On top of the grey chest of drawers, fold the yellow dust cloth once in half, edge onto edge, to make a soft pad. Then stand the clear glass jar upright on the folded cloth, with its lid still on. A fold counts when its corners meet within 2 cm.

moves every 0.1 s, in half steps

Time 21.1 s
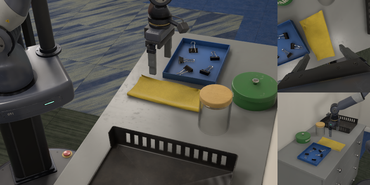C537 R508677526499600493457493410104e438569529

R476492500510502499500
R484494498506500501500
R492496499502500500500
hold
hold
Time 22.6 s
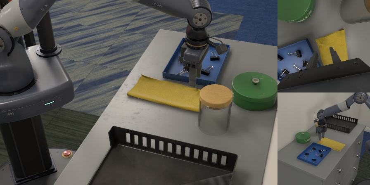C537 R536694526499600500460500408037e462592527

R526536501
R512522499
R506510499
R502502500
hold
hold
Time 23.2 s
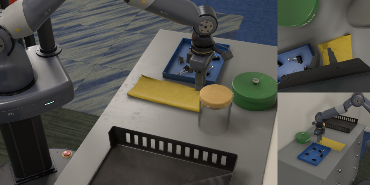C537 R540699526500600500461500408028e467598527

hold
R495470491497498492540
R492440479494496483540
R487414465492494475540
R487406450491492471540
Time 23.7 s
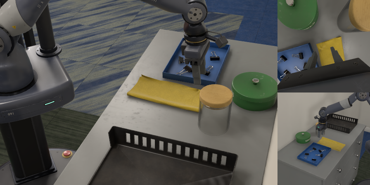C537 R538685521514599496464501407052e458587526

R485412430489492469540
R483430410487492469540
R482446396487492469540
R484462396489492471535
R486474416492494477500
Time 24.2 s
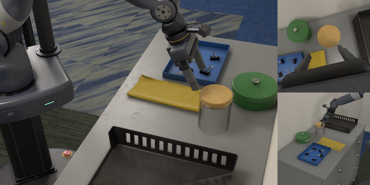C537 R534670495542590488472501404097e441572518

R491484447495498485500
R495490469497500492500
R496494483496498496500
hold
R498498498500500498500
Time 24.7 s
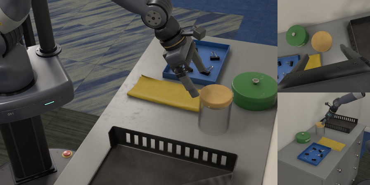C537 R533668489548587487473500404110e437570516

R498498500
hold
hold
hold
R510518499
R522540496
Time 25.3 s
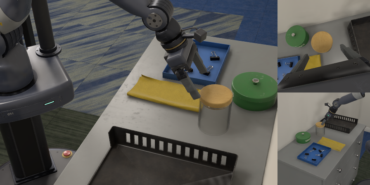C537 R535671489548587487473500404110e439571515

R531556493
R535560489
R535564489
R533564489
R525548492
